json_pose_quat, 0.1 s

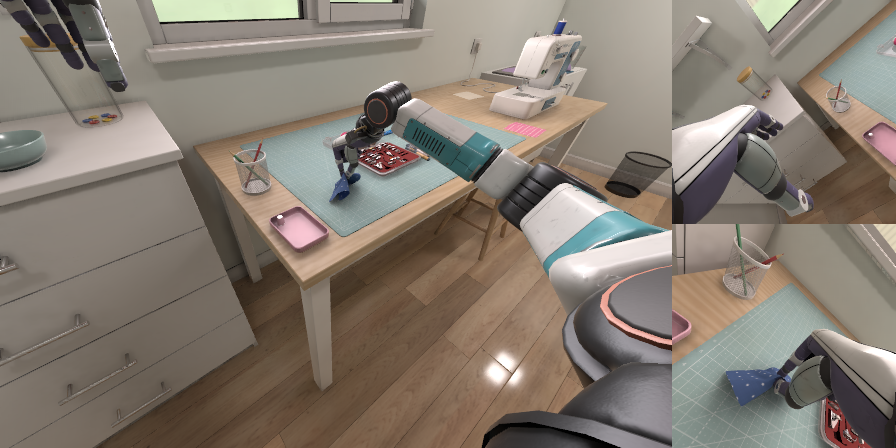R 612 -437 835, -1 0 -100, 100 3 -1, 0, tips 15 41 121, 17 55 121, 7 32 70, -8 29 64, -17 31 56. L 523 -51 1134, 0 0 -100, -100 0 0, 93, tips 15 10 122, 21 -103 119, 4 -105 123, -13 -106 119, -28 -102 98. Camera 149 -52 1180, 60 -46 -65, -61 -79 0
{"right": {"position": [0.612, -0.437, 0.835], "rotation": [0.003, -0.695, -0.719, 0.003], "gripper": 0.000, "thumb": [0.015, 0.041, 0.121], "index": [0.017, 0.055, 0.121], "middle": [0.007, 0.032, 0.070], "ring": [-0.008, 0.029, 0.064], "little": [-0.017, 0.031, 0.056]}, "left": {"position": [0.523, -0.051, 1.134], "rotation": [0.000, 0.707, -0.707, 0.000], "gripper": 0.093, "thumb": [0.015, 0.010, 0.122], "index": [0.021, -0.103, 0.119], "middle": [0.004, -0.105, 0.123], "ring": [-0.013, -0.106, 0.119], "little": [-0.028, -0.102, 0.098]}}

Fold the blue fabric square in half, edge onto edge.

{"right": {"position": [0.614, -0.437, 0.835], "rotation": [0.003, -0.695, -0.719, 0.006], "thumb": [0.017, 0.051, 0.117], "index": [0.019, 0.044, 0.117], "middle": [0.007, 0.033, 0.070], "ring": [-0.008, 0.029, 0.063], "little": [-0.016, 0.031, 0.057]}, "left": {"position": [0.524, -0.051, 1.134]}}
